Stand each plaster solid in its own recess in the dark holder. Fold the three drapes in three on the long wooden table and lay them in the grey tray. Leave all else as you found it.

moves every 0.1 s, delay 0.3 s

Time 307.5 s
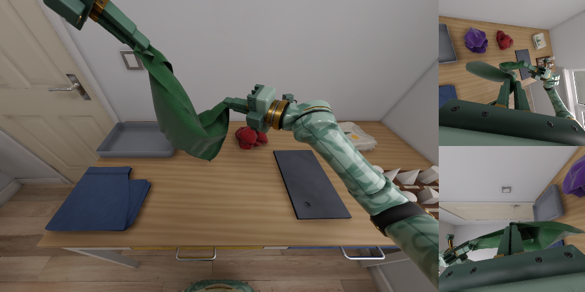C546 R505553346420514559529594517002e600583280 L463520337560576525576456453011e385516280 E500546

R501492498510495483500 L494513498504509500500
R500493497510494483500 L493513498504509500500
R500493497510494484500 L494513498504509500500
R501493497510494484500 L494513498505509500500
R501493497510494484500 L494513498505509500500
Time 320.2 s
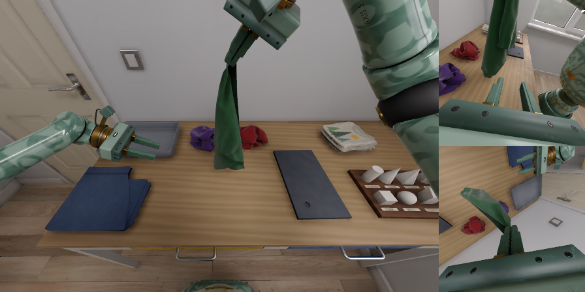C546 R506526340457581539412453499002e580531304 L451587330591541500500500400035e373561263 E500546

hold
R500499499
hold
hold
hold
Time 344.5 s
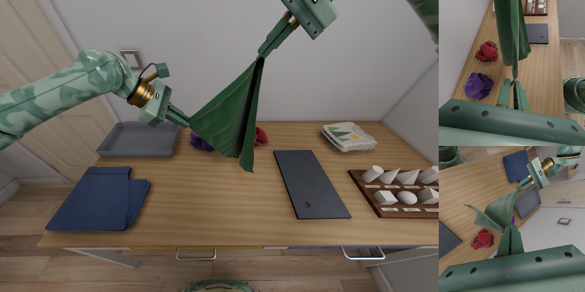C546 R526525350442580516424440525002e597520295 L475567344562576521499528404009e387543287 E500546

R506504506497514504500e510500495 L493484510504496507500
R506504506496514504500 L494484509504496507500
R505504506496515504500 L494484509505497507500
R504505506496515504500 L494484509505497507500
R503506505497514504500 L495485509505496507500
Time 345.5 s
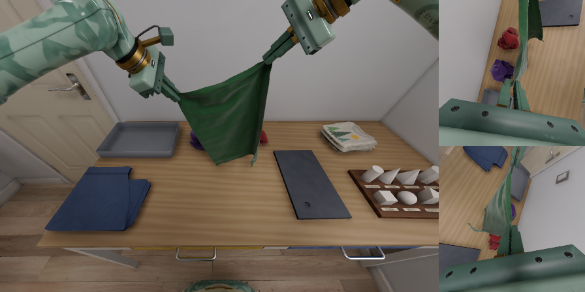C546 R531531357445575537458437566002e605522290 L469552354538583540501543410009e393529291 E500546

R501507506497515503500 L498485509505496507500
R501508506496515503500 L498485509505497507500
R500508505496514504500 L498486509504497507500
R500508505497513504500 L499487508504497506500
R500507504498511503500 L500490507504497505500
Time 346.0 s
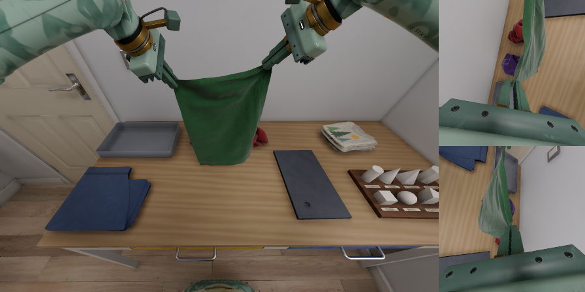C546 R531535360451575545482440578002e606523290 L468544360525583550501551414009e398522293 E500546

R500505503498508502500 L500492505503498504500
R499503502499506501500 L499494503502499503500
hold
R500500499500501500500 L500499500
hold
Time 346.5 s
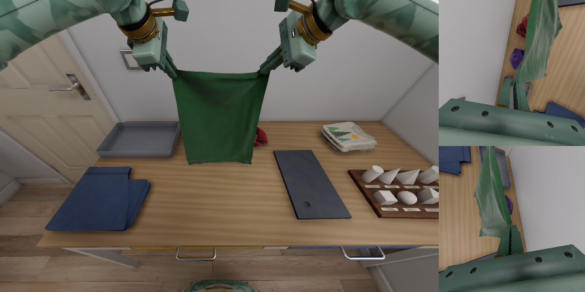C546 R531539363456574551499443582002e606523290 L468539363516582555500556417009e402518294 E500546

hold
hold
hold
hold
hold
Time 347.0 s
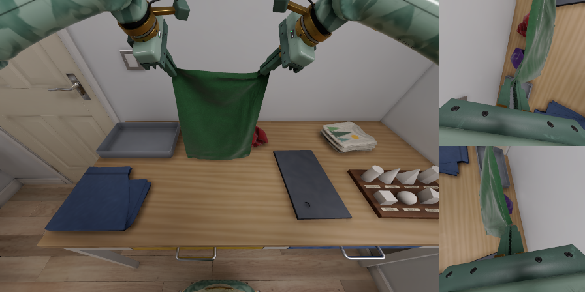C546 R531539363457574551500443582002e606523290 L468539363516582555499556417009e402518294 E500546

hold
hold
hold
hold
hold
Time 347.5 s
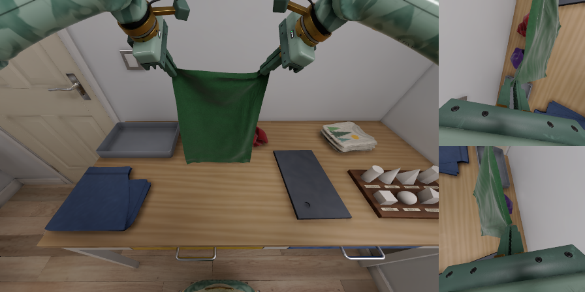C546 R531539363457574551500443582002e606523290 L468539363516582555499556417009e402518294 E500546

B493500500
B479500500
B464500500
B452500500
B444500500
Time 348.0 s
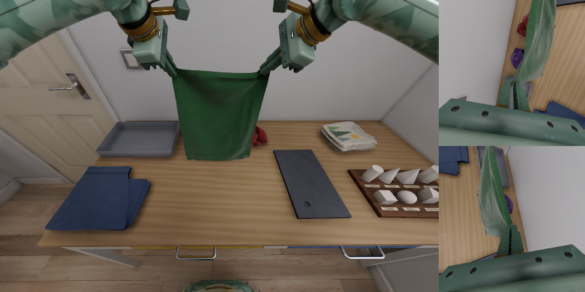C546 R531539363457575550500444583002e606523288 L468540363516582555499556417009e402518293 E500546

R500499499 B441500500
B443500500
B450500500
B462500500
B477500500
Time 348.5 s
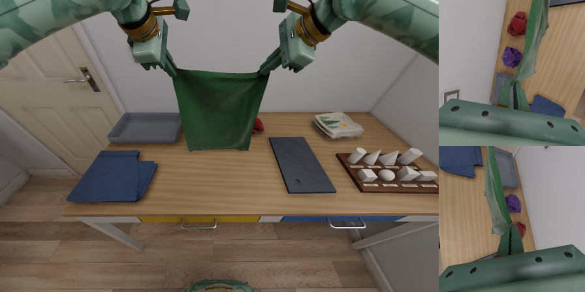C546 R531539363457574551500443582002e606523290 L468539363516582555499556417009e402518295 E500546

hold
hold
hold
hold
hold
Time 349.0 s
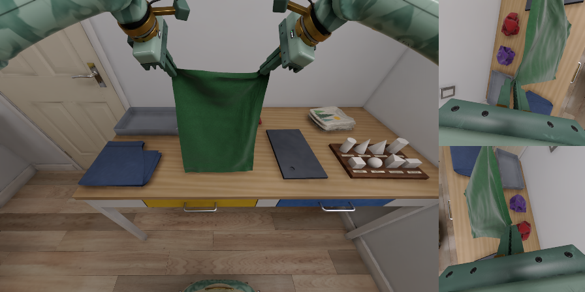C546 R531539363457574551500443582002e606523290 L468539363516582555499556417009e402518294 E500546

hold
hold
hold
R500499499
hold
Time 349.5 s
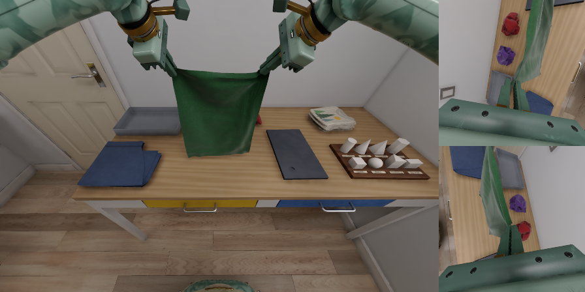C546 R531539363457574551500443582002e606523290 L468539363516582555499556417009e402518294 E500546

hold
hold
hold
hold
hold
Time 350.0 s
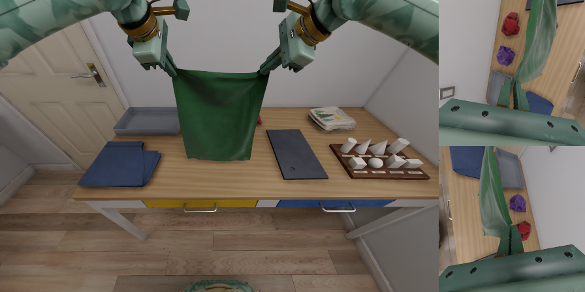C546 R531539363457574551500443582002e606523290 L468539363516582555499556417009e402518294 E500546

hold
hold
hold
hold
hold
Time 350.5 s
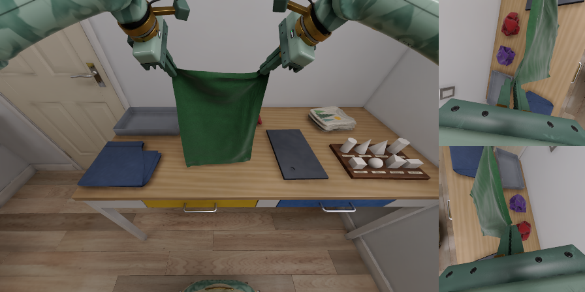C546 R531539363457574551500443582002e606523290 L468539363516582555499556417009e402518294 E500546

hold
hold
hold
hold
hold
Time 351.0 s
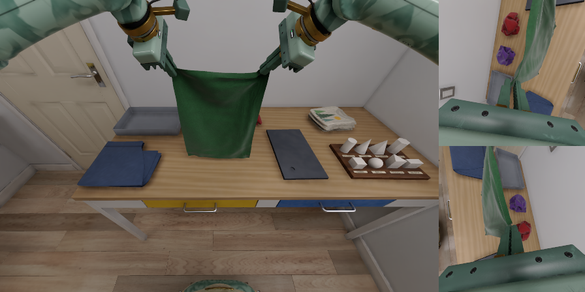C546 R531539363457574551500443582002e606523290 L468539363516582555499556417009e402518294 E500546

hold
hold
hold
hold
hold
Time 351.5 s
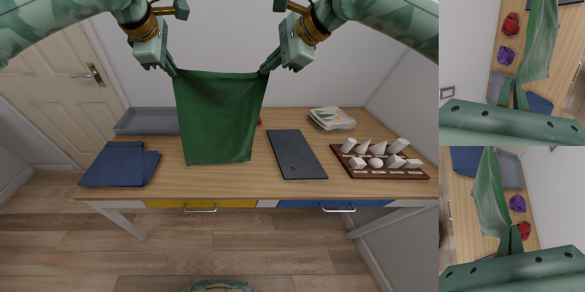C546 R531539363457574551500443582002e606523290 L468539363516582555499556417009e402518294 E500546

hold
hold
hold
hold
hold
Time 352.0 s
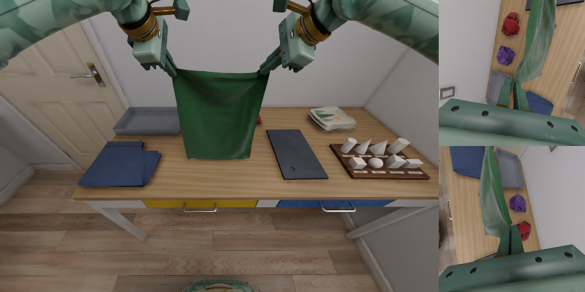C546 R531539363457574551500443582002e606523290 L468539363516582555499556417009e402518294 E500546

hold
hold
hold
hold
hold
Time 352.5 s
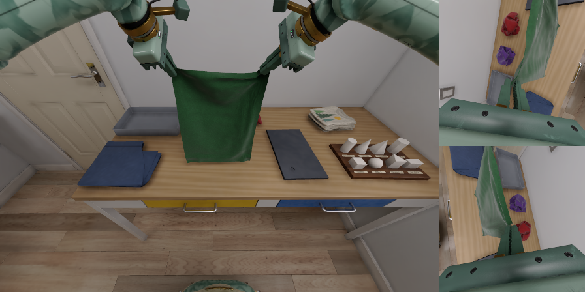C546 R531539363457574551500443582002e606523290 L468539363516582555499556417009e402518294 E500546

hold
hold
hold
hold
hold
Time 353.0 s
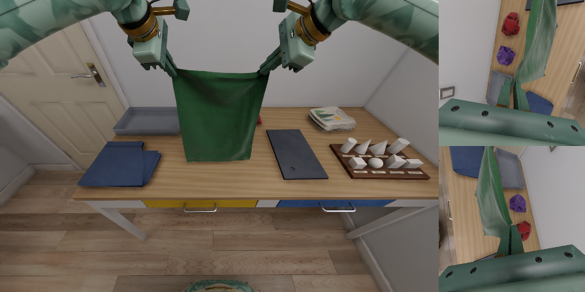C546 R531539363457574551500443582002e606523290 L468539363516582555499556417009e402518294 E500546

hold
R500501503499500501500 L500501503499500500500
R501504506497500501500 L500503506498499501500
R501507511496499502500 L499506511496499501500
R501508514495498503500 L499508514495499501500
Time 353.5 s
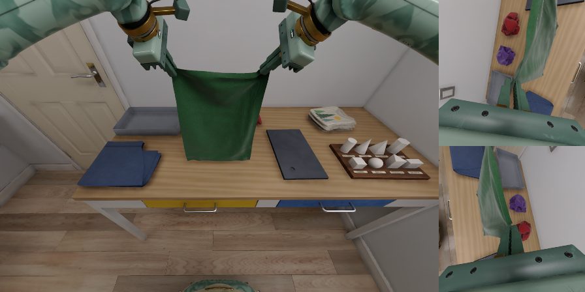C546 R531539363456574551500444583002e606523290 L468539364516582555499556417009e402518295 E500546

R501510513495498503500 L499510512494499502500
R502511509495499503500 L499511508495499502500
R502511502495499503500 L499512501495499502500
R502511496495499503500 L499511495496499502500
R502511490496499502500 L499510490497499501500
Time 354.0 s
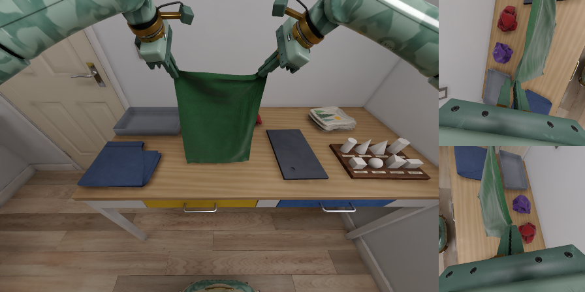C546 R532544369452577542500451587002e602526293 L467544369512587548500548412009e408519298 E500546

R501509486497499502500 L499509485497499501500
R500507483498499501500 L499507482
R500505481 L500504481498500500500
R500504480498500500500 L500504481
R500504481 L500504481498500500500
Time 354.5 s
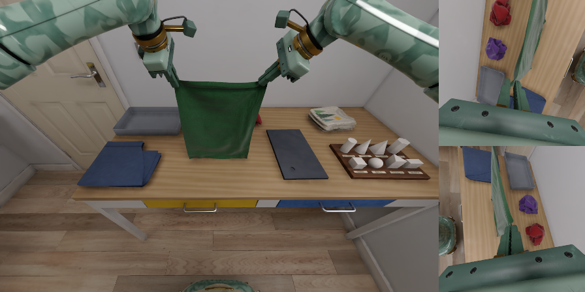C546 R533549365448577537500457590002e605529292 L467549364510590543500543410009e407520297 E500546

R500505481 L500504481
R500505481499500500500 L500504481
R501504481498500500500 L500504481499501500500
R500504481 L500504481498501500500
R500505481 L500505481498500500500
